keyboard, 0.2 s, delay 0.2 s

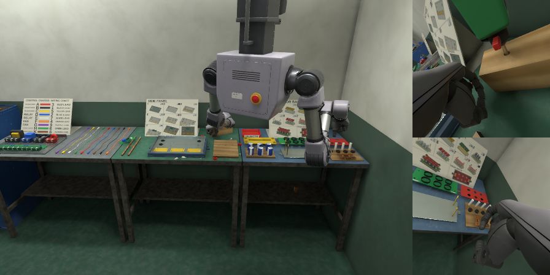R 720 592 1358, 0 100 0, 56 0 83, 11, tips 15 28 108, 22 65 109, 5 43 74, -11 40 66, -27 38 59. L 35 796 1843, -3 100 5, 85 5 -53, 0, tips 15 -38 108, 21 -50 109, 5 -44 65, -12 -41 58, -27 -39 53. Base. Camera 1599, 0 40 92, 100 1 0

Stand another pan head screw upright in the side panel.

R> x1 L> w1
